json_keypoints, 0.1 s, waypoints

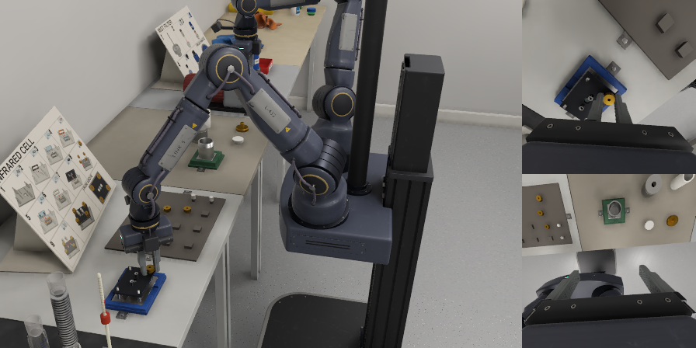R 329 -174 314, 0 0 -100, 0 -100 0, 110. L 427 416 46, 0 1 -100, -79 -61 0, 20. Base. Camera -25 1389 900, 17 -85 -50, -98 -20 1
{"right": {"points": [329.5, -173.9, 433.9, 329.2, -108.9, 313.9, 329.2, -238.9, 313.9]}, "left": {"points": [426.8, 414.8, 166.4, 410.8, 403.5, 46.4, 442.4, 427.7, 46.5]}, "base": [0.0, 0.0, 0.000]}

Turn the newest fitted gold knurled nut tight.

{"right": {"points": [329.4, -174.0, 433.7, 329.3, -109.1, 313.7, 329.3, -239.1, 313.7]}, "left": {"points": [426.3, 413.9, 165.9, 411.7, 416.0, 45.8, 441.4, 412.5, 45.9]}, "base": [-0.4, -0.1, 0.000]}
